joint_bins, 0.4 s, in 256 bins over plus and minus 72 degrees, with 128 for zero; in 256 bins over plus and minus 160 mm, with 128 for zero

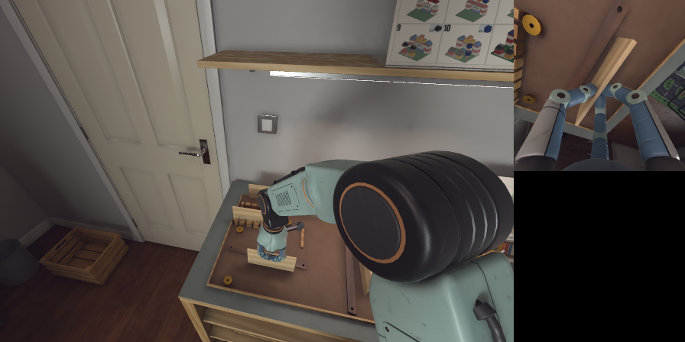R joints -31 33 101 -4 42 -146, 428 267 946, 0 0 -100, -100 -1 0, 6, tips 0 -13 147, 10 6 146, -6 5 147. Torso joints 307. Base. Camera 55 229 1573, 78 18 -60, 22 -98 0

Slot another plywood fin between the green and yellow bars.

128 126 128 128 130 128 0 128 131 126 124 126 126 132 126 125 128 128 128 128
